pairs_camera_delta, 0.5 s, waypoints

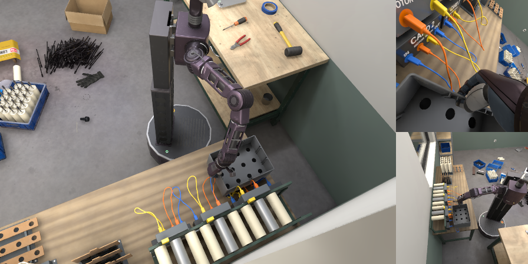R 99 221 1453, 30 41 86, -93 33 17, 0, tips 9 32 104, 16 43 104, 7 47 105, -11 50 102, -24 49 93. Base. Camera 2232, 8 -48 -87

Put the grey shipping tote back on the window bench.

position x=+3 y=+4 z=-3 rotation rx=-4.4 ry=+6.1 rz=+5.4 thumb thumb_x=+14 thumb_y=+35 thumb_z=-21 index index_x=+1 index_y=-14 index_z=-7 middle middle_x=-2 middle_y=-12 middle_z=-7 ring ring_x=+2 ring_y=-9 ring_z=-4 little little_x=+0 little_y=-9 little_z=-3 | base forward=+0 left=+0 turn_left=+0.0
